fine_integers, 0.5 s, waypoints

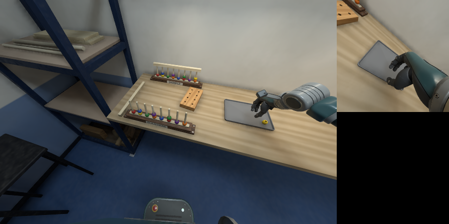R 518 -420 994, 0 -1 -100, 97 -24 0, 27, tips 15 26 124, 24 68 125, 6 68 125, -10 41 66, -22 39 59. Base. Camera 130 -2 1424, 65 4 -76, 5 -100 0
51771,-42025,99377,24638,19384,-98,2651,1460,2632,12404,2375,6810,12549,650,6757,12528,-974,4063,6622,-2157,3930,5904,0,0,0

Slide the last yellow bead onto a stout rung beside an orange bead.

53120,-53440,92791,24652,19387,-101,2726,1473,2622,12407,2371,6805,12551,648,6763,12526,-977,4083,6564,-2172,3930,5849,2,-10,-1
